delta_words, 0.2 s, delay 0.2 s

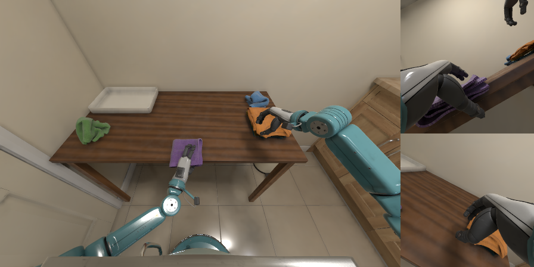R 254 401 388, -34 93 16, 0 -17 99, 41, tips 15 19 124, 21 75 125, 4 75 125. L -35 546 330, 30 54 78, 0 82 -57, 90, tips 15 6 125, 21 -100 126, 4 -99 125. Base. Head 0 49. Camera 1353, 0 75 66, 100 0 0

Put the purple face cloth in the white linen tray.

R right 0 close 1t500500500i500500500m500499500 L left 1 up 9 near 3 ccw 1 close 15t500492500i500507500m500508500 B500500500 E501500
